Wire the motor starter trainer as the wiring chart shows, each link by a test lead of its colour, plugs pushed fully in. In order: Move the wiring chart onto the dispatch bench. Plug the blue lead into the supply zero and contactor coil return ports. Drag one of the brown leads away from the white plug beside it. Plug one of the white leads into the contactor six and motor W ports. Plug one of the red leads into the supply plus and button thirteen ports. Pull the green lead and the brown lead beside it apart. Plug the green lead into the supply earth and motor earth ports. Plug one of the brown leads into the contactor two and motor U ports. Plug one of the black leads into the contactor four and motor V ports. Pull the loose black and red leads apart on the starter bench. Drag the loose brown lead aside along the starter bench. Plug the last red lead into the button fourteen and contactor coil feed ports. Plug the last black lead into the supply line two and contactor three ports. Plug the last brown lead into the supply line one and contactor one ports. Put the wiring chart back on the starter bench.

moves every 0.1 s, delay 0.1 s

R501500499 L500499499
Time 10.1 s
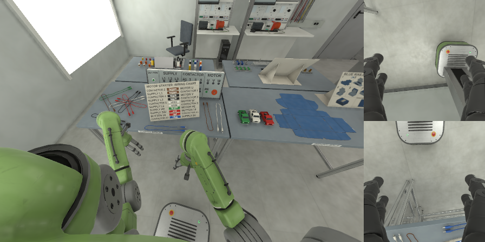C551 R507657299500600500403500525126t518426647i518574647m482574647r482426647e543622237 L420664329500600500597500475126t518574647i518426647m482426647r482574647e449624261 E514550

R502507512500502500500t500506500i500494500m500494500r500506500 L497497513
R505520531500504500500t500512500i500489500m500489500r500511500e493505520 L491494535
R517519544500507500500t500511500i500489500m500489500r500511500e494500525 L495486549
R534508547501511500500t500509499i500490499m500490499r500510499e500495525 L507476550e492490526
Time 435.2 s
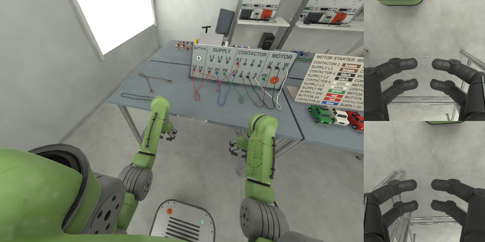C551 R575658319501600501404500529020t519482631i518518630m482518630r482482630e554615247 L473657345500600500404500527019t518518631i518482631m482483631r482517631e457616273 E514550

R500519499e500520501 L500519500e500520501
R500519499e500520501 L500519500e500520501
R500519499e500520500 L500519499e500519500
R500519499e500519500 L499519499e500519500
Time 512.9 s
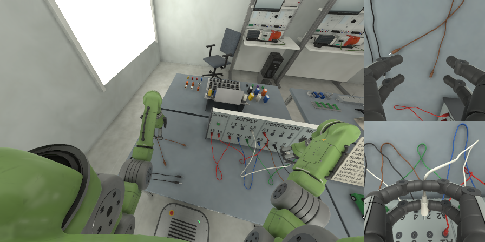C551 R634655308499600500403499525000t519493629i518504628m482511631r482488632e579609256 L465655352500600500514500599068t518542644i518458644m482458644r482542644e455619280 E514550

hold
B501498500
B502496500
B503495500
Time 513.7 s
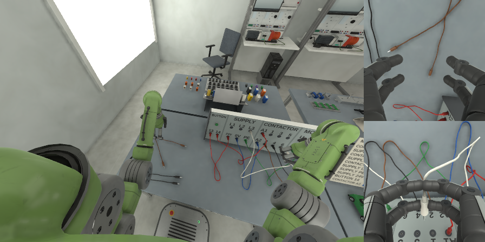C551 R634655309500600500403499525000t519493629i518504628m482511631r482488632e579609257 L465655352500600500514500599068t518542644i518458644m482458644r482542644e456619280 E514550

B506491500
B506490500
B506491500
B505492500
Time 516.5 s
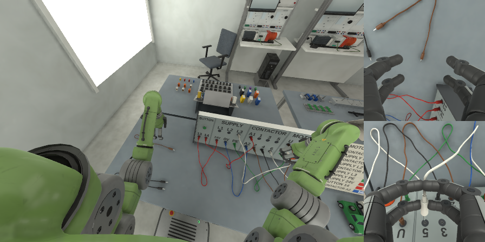C551 R634655308499600500403499525000t519493629i518504628m482511631r482488632e579609256 L465655352500600500514500599068t518542644i518458644m482458644r482542644e455619280 E514550

B502497500
hold
B501499500
B502497500
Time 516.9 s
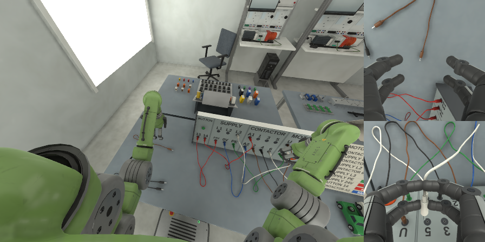C551 R634655308499600500403499525000t519493629i518504628m482511631r482488632e579609256 L465655352500600500514500599068t518542644i518458644m482458644r482542644e455619280 E514550

B503495500
B503495500
hold
hold
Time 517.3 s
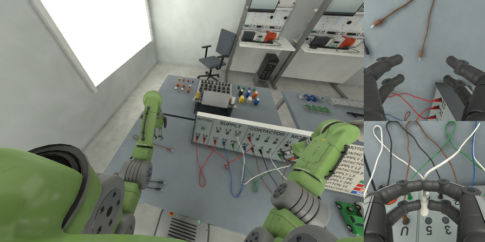C551 R634655309500600500403500525000t519493629i518504628m482511631r482488632e580609257 L465655352500600500514500599068t518542644i518458644m482458644r482542644e456619281 E514550

hold
hold
hold
hold
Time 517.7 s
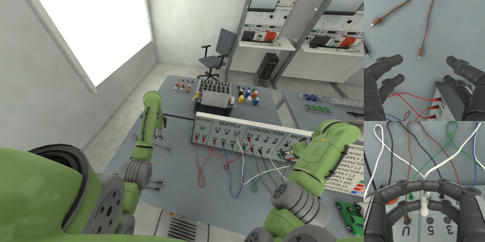C551 R634655308500600500403499525000t519493629i518504628m482511631r482488632e579609256 L465655352500600500514500599068t518542644i518458644m482458644r482542644e455619280 E514550

hold
hold
hold
hold
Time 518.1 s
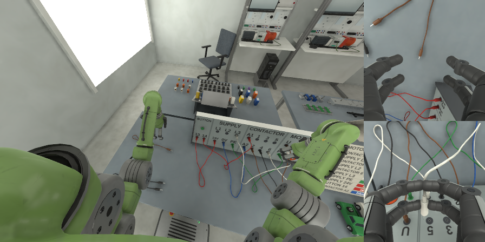C551 R634656309499600500403499525000t519493629i518504628m482511631r482488632e579609256 L465655352500600500514500599068t518542644i518458644m482458644r482542644e455619280 E514550

hold
R498499500499500500500 L498500499
R498502509492500502500 L493502498
R497506519485500504500e509490518 L488504497e497500496
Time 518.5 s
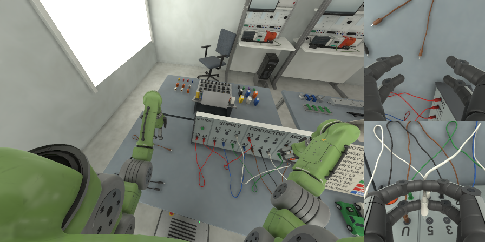C551 R634655309499600500403500525000t519493629i518504628m482511631r482488632e579608257 L465655352500600500514500599068t518542644i518458644m482458644r482542644e456620280 E514550

R498508524485499503500e517481539 L491503498
R500510525489499502500e515483534 L496501499
R502511524
R502513520
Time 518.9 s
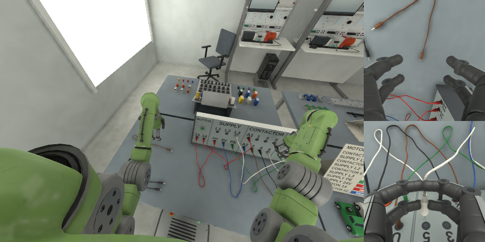C551 R634659317495598481403500524000t519493629i518504628m482511631r482488632e586602271 L461657352500600500514500599068t518542644i518458644m482458644r482542644e454620279 E514550

R502506511
hold
hold
hold
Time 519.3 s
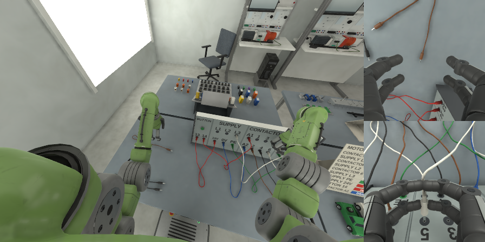C551 R634663323495598480403500524000t519493629i518504628m482511631r482488632e588602276 L461657351500600500514500599068t518542644i518458644m482458644r482542644e454620278 E514550

R499500499
hold
hold
R501504503
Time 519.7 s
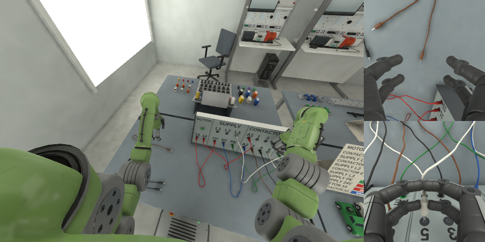C551 R635663323495598480403500524000t519493629i518504628m482511631r482488632e588602275 L461657351500600500514500599068t518542644i518458644m482458644r482542644e454620279 E514550

R502508506500499500500
R502508507
R501507507
R500506505500500500500
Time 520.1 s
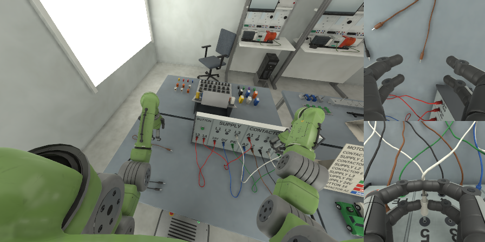C551 R636666325495598480403500524000t519493629i518504628m482511631r482488632e589602278 L461657351500600500514500599068t518542644i518458644m482458644r482542644e454620279 E514550

R500505504
R501501504
R501498504
R501496505
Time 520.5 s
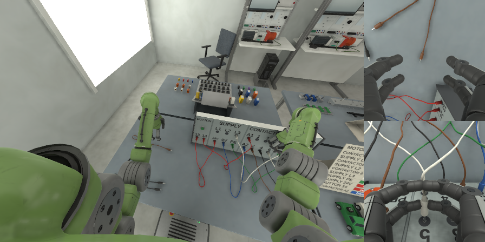C551 R636668327495598479403500524000t519493629i518504628m482511631r482488632e591602280 L461657351500600500514500599068t518542644i518458644m482458644r482542644e454620278 E514550

R500496506
R501497507
R501499507
R501500508
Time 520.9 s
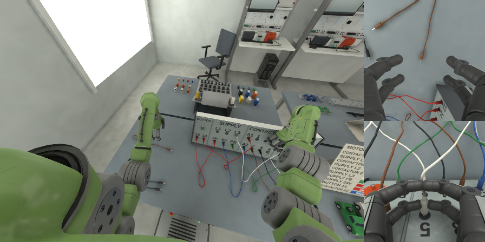C551 R637667330495598479403500524000t519493629i518504628m482511631r482489632e592600283 L461657352500600500514500599068t518542644i518458644m482458644r482542644e455620279 E514550

R501500509
hold
hold
hold
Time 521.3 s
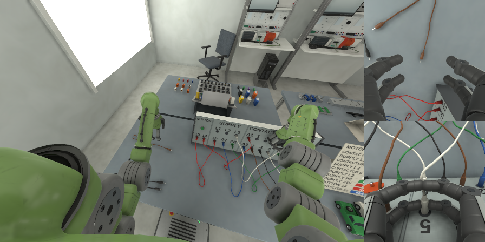C551 R637668332495598479403500524000t519493629i518504628m482511631r482489632e593599286 L462657352500600500514500599068t518542644i518458644m482458644r482542644e455620280 E514550

R500499502 L524500499
R500500499500500500500t500504497i500495497m500487492r500514492 L549499497
Rt500496500i500505500m500497496r500503496 L560498494
R500498500t500490502i500512502m500505499r500495498 L560498491
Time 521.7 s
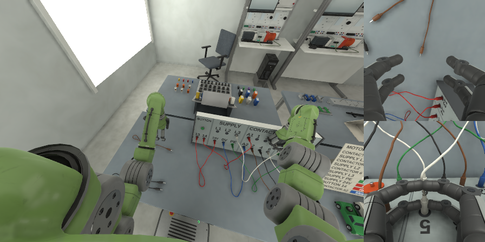C551 R638668332495598480403500524000t519493629i518504628m482511631r482489632e593600285 L472656351500600500514500599068t518542644i518458644m482458644r482542644e458619280 E514550

R499490499t500489503i500513503m500506500r500494499 L558498485
R498480495t500492501m500506500r500494500 L556497480
R492473482t500498500i500504501m500503500r500497501 L553497474
R486471470500503499500r500499500 L552496470
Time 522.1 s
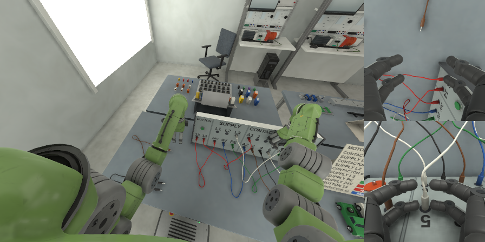C551 R637665331495598480403500524018t519482631i518516630m482517631r482483630e592598282 L495656345499600500514500599068t518542644i518458644m482458644r482542644e464616278 E514550

R479479470501517497500 L549497466
R474487478502531494500 L547497464
R471494486502539493500 L545498462
R470497491503540493500e478514481 L544499461e508498495
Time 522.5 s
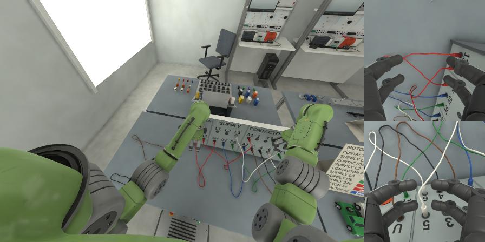C551 R630656321496599484411504545019t519482631i518517631m482518631r482482631e584603272 L517655332499600500514500599068t518542644i518458644m482458644r482542644e471614275 E514550

R470498493503540494500e478508481 L541499458e508501495
R470497492504540495500 L539498455
R470497491504540496500 L536497452
R470497491504540497500 L534497450
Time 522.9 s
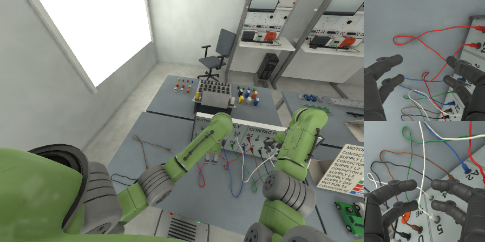C551 R618655318498600491450507586019t519482631i518517631m482518631r482482630e574609262 L535655315499600500514500599068t518542644i518458644m482458644r482542644e476614270 E514550

R470497491505541497500 L531497448
R472497492505538498500 L527497452499501499500e513501489
R481498495503524499500e488502488 L516498469e509505494
R492499498 L506499488
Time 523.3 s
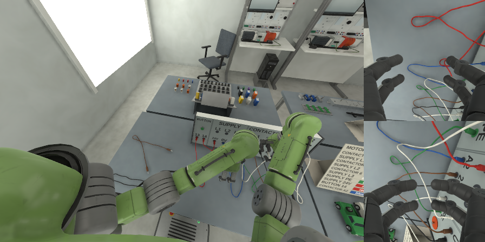C551 R607653315501600499504501600019t519482631i518517631m482518631r482482630e566617255 L549653295499600501514499599068t518542644i518458644m482458644r482542644e481612265 E514550

R498499500500502501500 L500499499
hold
hold
hold
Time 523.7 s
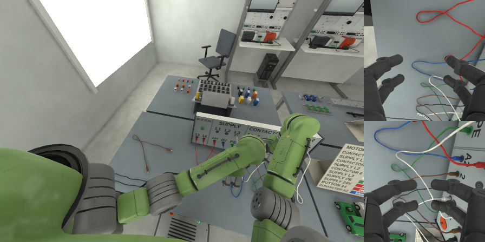C551 R605654315500600500513500599019t519482631i518517631m482518631r482482630e565616254 L551654292500600500514500599068t518542644i518458644m482458644r482542644e482613264 E514550

L498498498
R498499498
hold
L498500499
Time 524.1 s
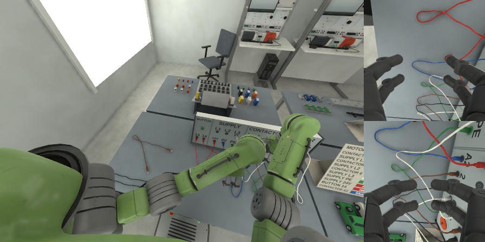C551 R605654315500600500513500599019t519482631i518517631m482518631r482482630e565616254 L551653291500600500514500599068t518542644i518458644m482458644r482542644e482613264 E514550

hold
hold
B499502500
B495508500
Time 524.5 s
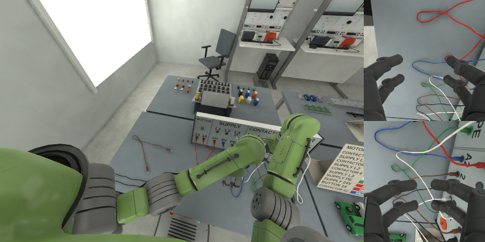C551 R605654315500600500513500599019t519482631i518517631m482518631r482482630e565616253 L551654291500600500514500599068t518542644i518458644m482458644r482542644e482613264 E514550

B490517500
B485526500
B481535500
B476542500
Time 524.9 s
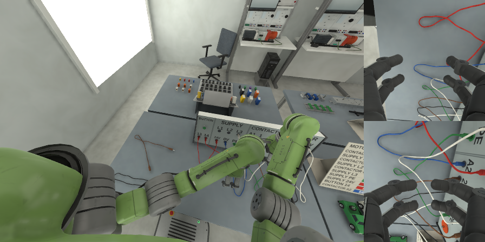C551 R603654314499600500513500599019t519482631i518517631m482518631r482482630e562616252 L549654291500600500514500599068t518542644i518458644m482458644r482542644e478613263 E514550

B472549501
B469554501
B467558500
B466560500
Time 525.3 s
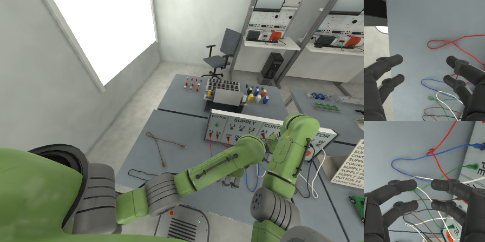C551 R604654315500600500513500599019t519482631i518517631m482518631r482482630e564616253 L550654291500600500514500599068t518542644i518458644m482458644r482542644e481613264 E514550

B465561501
B465561501
B466560500
B468556500
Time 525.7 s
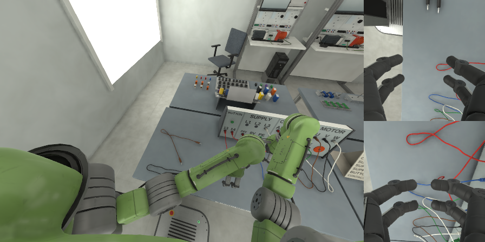C551 R605654315500600500513500599019t519482631i518517631m482518631r482482630e564616253 L550654291500600500514500599068t518542644i518458644m482458644r482542644e482613264 E514550

B471552500
B474546501
B478539500
B482531500
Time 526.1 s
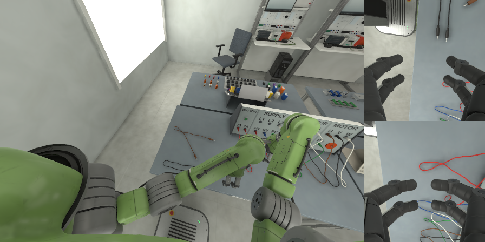C551 R606654315500600500513500599019t519482631i518517631m482518631r482482630e566616254 L551653292500600500514500599068t518542644i518458644m482458644r482542644e483613264 E514550

B487523500
B492514500
hold
hold
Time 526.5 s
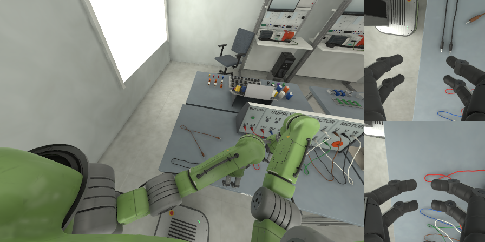C551 R606653315500600500513500599019t519482631i518517631m482518631r482482630e567616254 L551653292501600500514500599068t518542644i518458644m482458644r482542644e484613264 E514550

hold
hold
hold
hold
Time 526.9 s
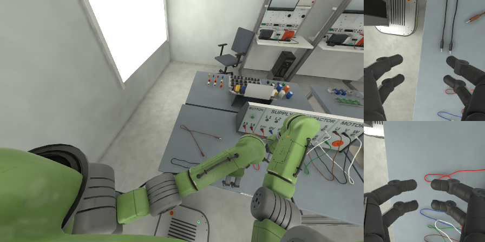C551 R605654315500600500513500599019t519482631i518517631m482518631r482482630e564616253 L550654291500600500514500599068t518542644i518458644m482458644r482542644e481613264 E514550

hold
hold
hold
hold
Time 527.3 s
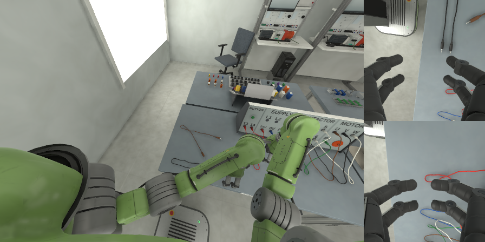C551 R605654315500600500513500599019t519482631i518517631m482518631r482482630e565616254 L551653291500600500514500599068t518542644i518458644m482458644r482542644e482613264 E514550

R496514483t500499500i500501500r500499500e491507484 L503522512e500501500
R491529466t500494500i500507500m500506500r500494500 L506543523
R488536457t500488501i500512500m500512500r500488500 L507554529
R489535457t500489500i500512500m500512500r500488500 L507552528
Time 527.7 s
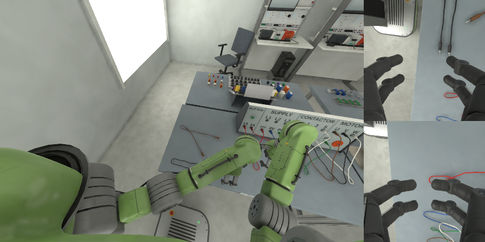C551 R603661308500600500513500599023t519480631i518519631m482519631r482481631e561620247 L552663296499600499514501599068t518542644i518458644m482458644r482542644e483615265 E514550

R490535458 L505550523
R490533462499499500500t500497499 L504544515
R493521475r500499500 L501528507
R497507490
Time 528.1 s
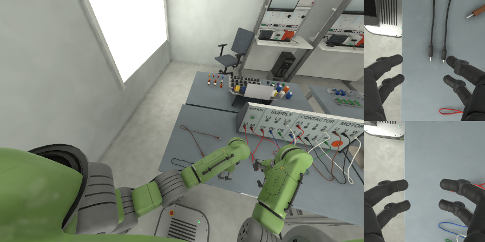C551 R600675291500600500512500599045t519469631i518531631m482531631r482469631e552629233 L555684306499600499514501599068t518542644i518458644m482458644r482542644e487623270 E514550

hold
hold
hold
hold
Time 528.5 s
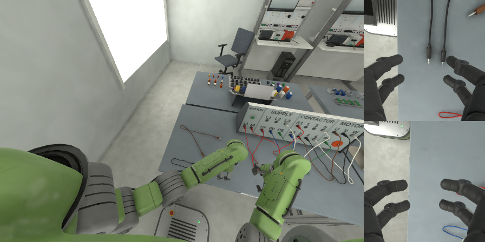C551 R599677289500600500512500599046t519469631i518531631m482531631r482469631e551630231 L555686306500600500514500599068t518542644i518458644m482458644r482542644e487624270 E514550

R499500500
L499500499
R499499500
hold
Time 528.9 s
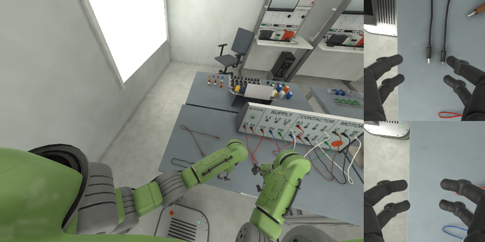C551 R599677289500600500512500599046t519469631i518531631m482531631r482469631e551630231 L555687306500600500514500599068t518542644i518458644m482458644r482542644e487624270 E514550

hold
hold
L491512497
L482524494
L478531493
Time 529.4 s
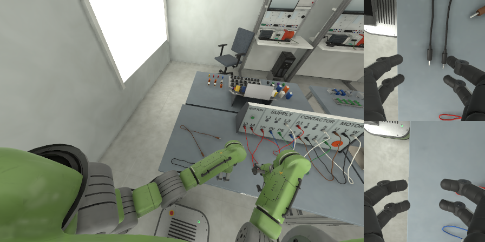C551 R599677289500600500512500599046t519469631i518531631m482531631r482469631e551630231 L553690305500600500514500599068t518542644i518458644m482458644r482542644e486625270 E514550

L481528494
L487525496
L495520497501500500500
L499513496
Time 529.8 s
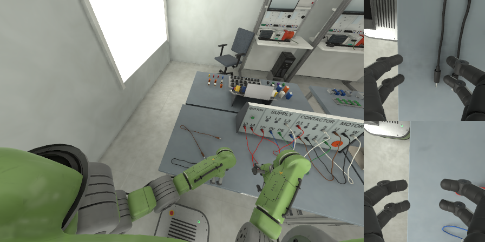C551 R599677289500600500512500599046t519469631i518531631m482531631r482469631e551630231 L547701304500600500514500599068t518542644i518458644m482458644r482542644e480631267 E514550

L499507495
L498503496
hold
hold
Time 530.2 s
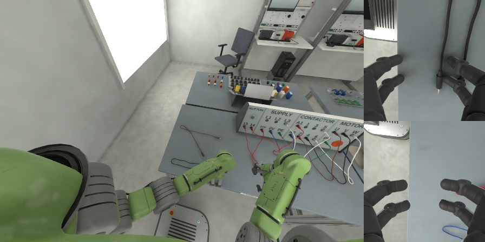C551 R599677289500600500512500599046t519469631i518531631m482531631r482469631e551630231 L547705302500600500514500599068t518542644i518458644m482458644r482542644e479632266 E514550

hold
hold
L500503499t500495494i500505492m500506492r500494492
L500506499t500491489i500511487m500512487r500489487
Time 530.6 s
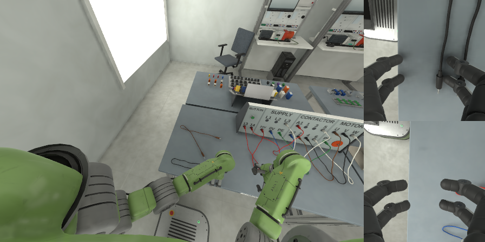C551 R599677289500600500512500599046t519469631i518531631m482531631r482469631e551630231 L547705302500600500514500599067t518541644i518459644m482458643r482541644e479632266 E514550

L499508499499500500500t500489489i500511489m500512489r500489489
L499508499t500492493i500511494m500510494r500490494
L499506499i500510498m500509498r500490498
L499504499t500497498i500510499m500512499r500489499
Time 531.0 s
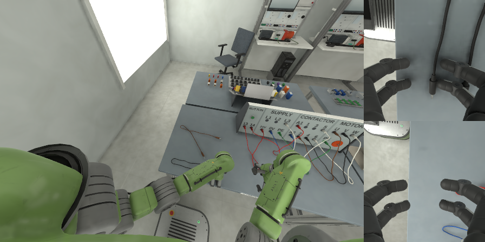C551 R599677289500600500512500599046t519469631i518531631m482531631r482469631e551630231 L547708302499600499514501599040t518529631i518473631m482473631r482527631e480633267 E514550

Lt500496500i500513500m500512500r500488500
Lt500495500i500512500m500512500r500488500
Lt500492500i500505500m500505500r500495500
Lt500488500i500504500m500504500r500495500
